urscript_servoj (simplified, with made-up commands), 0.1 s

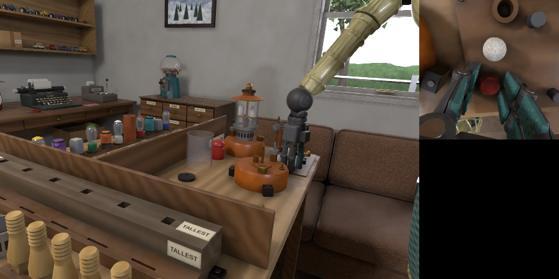R joints 146 24 18 128 -54 -37 59, 575 -203 22, -1 0 -100, -14 -99 0, 38. Torso joints 507. Camera 170 701 358, 64 -72 -27, -73 -68 5
servoj([2.5492, 0.4112, 0.3074, 2.2272, -0.9434, -0.6420, 1.0237])
rq_move(169)
set_torso([0.507])

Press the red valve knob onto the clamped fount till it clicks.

servoj([2.5480, 0.4103, 0.3064, 2.2267, -0.9443, -0.6399, 1.0245])
